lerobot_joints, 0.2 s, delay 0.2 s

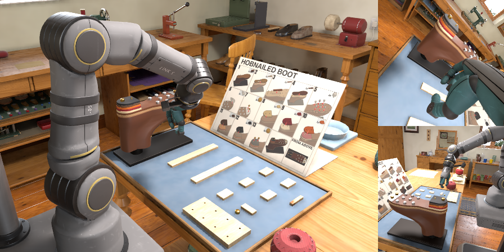R joints -15 -1 -9 120 43 54 -93, 391 138 173, 0 0 -100, 27 96 0, 14, tips 14 21 90, 14 58 91, 6 37 62. Torso joints 501. Base. Camera -140 -553 609, 58 69 -43, 76 -64 -1
{"j1.pos": -15.3, "j2.pos": -1.0, "j3.pos": -9.3, "j4.pos": 120.5, "j5.pos": 43.3, "j6.pos": 54.1, "j7.pos": -92.9, "grip.pos": 17, "thumb_x.pos": 14.5, "thumb_y.pos": 21.3, "thumb_z.pos": 90.4, "index_x.pos": 14.1, "index_y.pos": 58.2, "index_z.pos": 91.2, "middle_x.pos": 5.5, "middle_y.pos": 36.7, "middle_z.pos": 62.1, "t1.pos": 501.1, "forward.pos": 0.0, "left.pos": 0.0, "turn_left.pos": 0.0}

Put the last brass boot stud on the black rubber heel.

{"j1.pos": -4.0, "j2.pos": 14.7, "j3.pos": -16.8, "j4.pos": 114.2, "j5.pos": 45.2, "j6.pos": 66.8, "j7.pos": -123.4, "grip.pos": 17, "thumb_x.pos": 14.2, "thumb_y.pos": 21.2, "thumb_z.pos": 90.1, "index_x.pos": 14.1, "index_y.pos": 58.2, "index_z.pos": 91.1, "middle_x.pos": 5.5, "middle_y.pos": 36.7, "middle_z.pos": 62.2, "t1.pos": 501.1, "forward.pos": 0.1, "left.pos": -0.1, "turn_left.pos": 0.0}
